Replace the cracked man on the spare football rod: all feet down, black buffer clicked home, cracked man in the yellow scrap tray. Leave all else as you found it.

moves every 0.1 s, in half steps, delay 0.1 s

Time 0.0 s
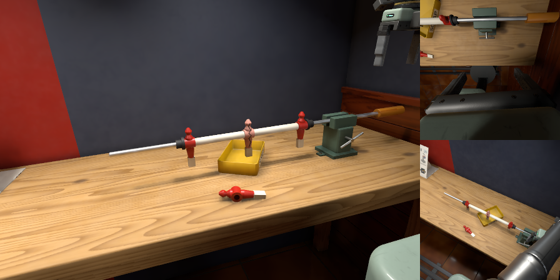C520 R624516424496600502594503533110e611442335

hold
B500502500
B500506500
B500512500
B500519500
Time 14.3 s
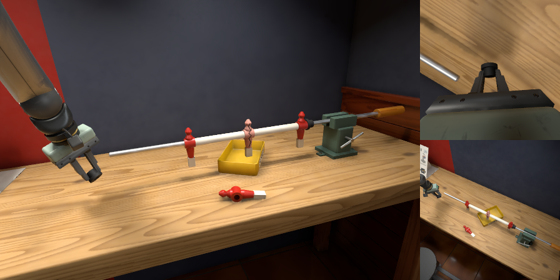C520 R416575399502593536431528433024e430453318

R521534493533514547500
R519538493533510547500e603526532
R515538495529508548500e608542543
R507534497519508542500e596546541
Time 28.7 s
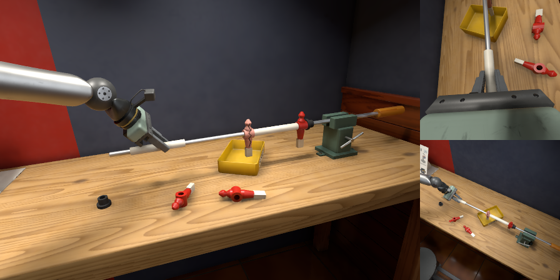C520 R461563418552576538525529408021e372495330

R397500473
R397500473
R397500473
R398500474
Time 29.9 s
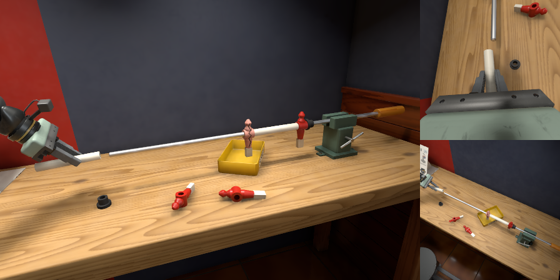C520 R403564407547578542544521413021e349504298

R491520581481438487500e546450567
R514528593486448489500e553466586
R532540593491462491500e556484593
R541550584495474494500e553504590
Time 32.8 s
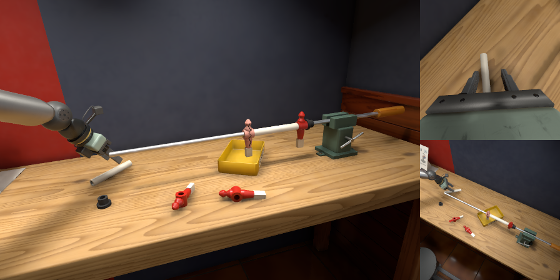C520 R418574436532580552583503445050e370492326

R581432480505522506500
R592442484505524506500
R596452484508524507500e535470510
R602462488508524507500e541474518
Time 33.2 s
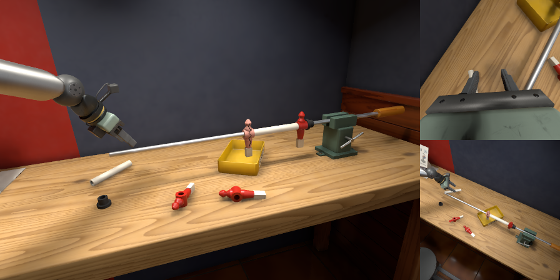C520 R434561432535579550574509433050e374486326

R606470491507524506500e544482524
R608480494507524506500
R609484494507522506500
R609490498507522506500
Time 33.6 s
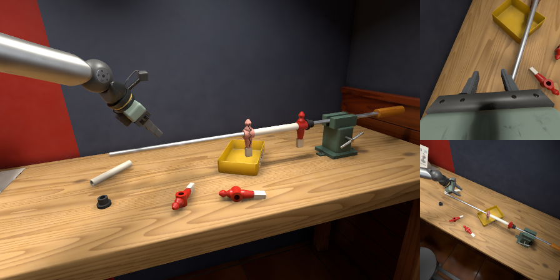C520 R460553430541578547558518420050e387481333

R609496498509520505500
R610502500509520505500
R609504502509520505500
R607508503509518505500
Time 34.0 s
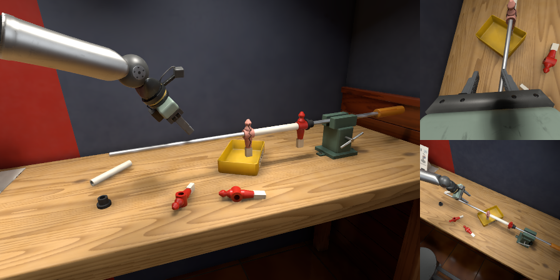C520 R485553430545577545544525414050e400483342

R607510503509518505500
R608514505506518504500
R600518507506516504500
R578518506508512503500
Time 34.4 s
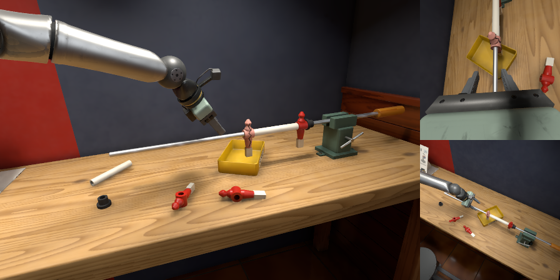C520 R506555431548577543532530410050e412486349

R555516505505510502500
R536524512503506501500
R526534519
R519530518
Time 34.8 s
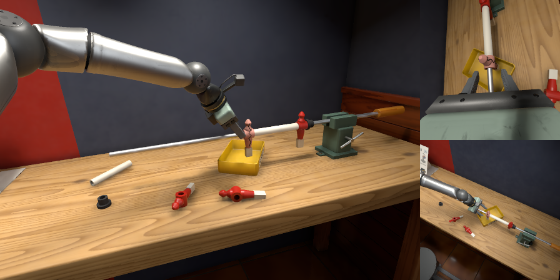C520 R520560432549576542524534409050e422492355

R512522512
R507510506
hold
hold
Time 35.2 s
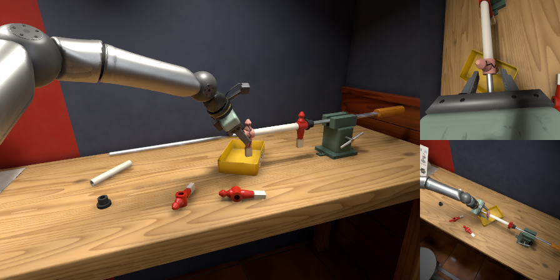C520 R523565435550576542524534409050e425496357

hold
R500500500500500500460
R500500500500500500460
R500500500500500500467
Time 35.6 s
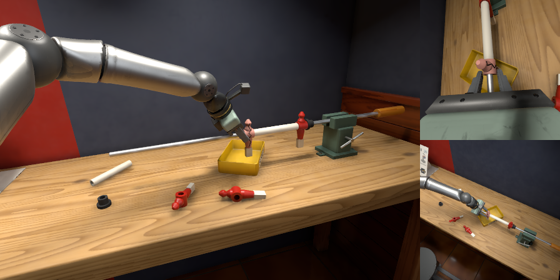C520 R523565435550576542524534409028e425496357

hold
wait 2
R485500496
R465498490
R435498484
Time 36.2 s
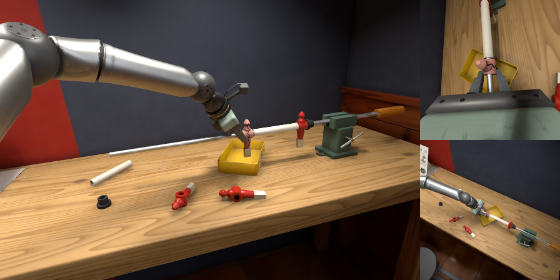C520 R519565434549576542524534409028e422494356

R413498479e429472471
R400498474
R399500472
R398500474
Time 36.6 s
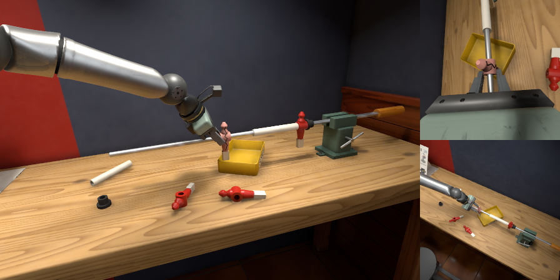C520 R501564429549576542524535409028e410490351

R398500474
R397500473
R397500473
R398500474
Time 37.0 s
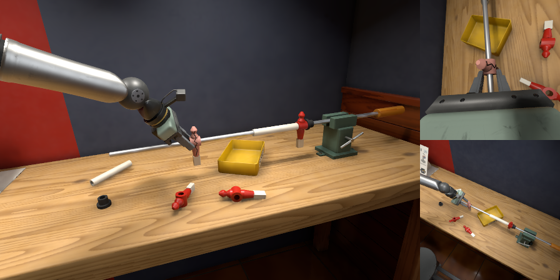C520 R475564423550576542524535409028e386489338

R400502474
R400502474
R398500474
R398500474
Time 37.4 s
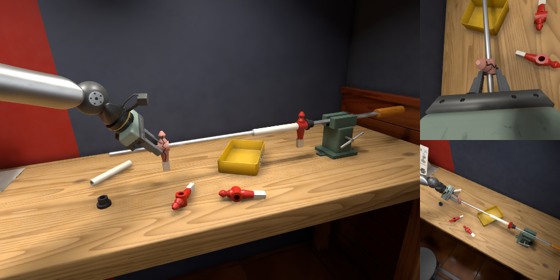C520 R453564416549576542524535409028e369493325

R398500474e437528435
R397500473e443530434
R400500474e445536433
R403500476e454534438
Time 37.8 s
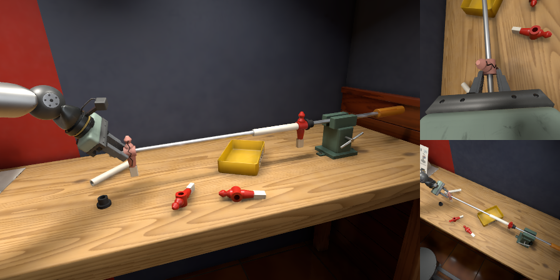C520 R433564411550576542524535409028e358498313

R410500478
R431500484
R454502486503502503500
R476500482512510512500
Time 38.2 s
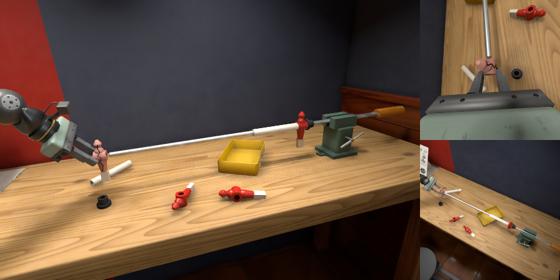C520 R415564406550576542524535409028e350505301

R493498475522518525500
R511498462531526539500
R529498453537532547500
R551498459537534551500
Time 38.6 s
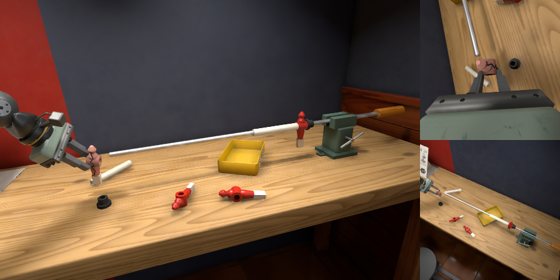C520 R415564399539577550499555416028e350500293

R573502468532532551500
R590506480525528544500e585404545
R599506494519524537500e555464567
R601504513516520530500e540498587
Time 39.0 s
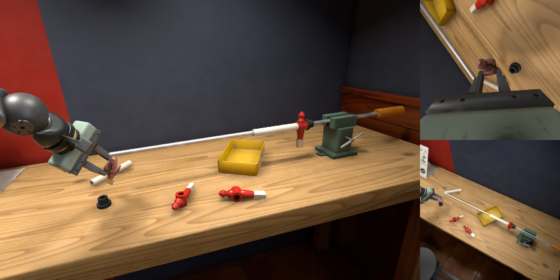C520 R432565393524576560459564435028e365477296

R602502521514516525500e549508596
R600506526510512522500e561506598
R600506531509510520500e573506596
R600504535507510521500e580506591
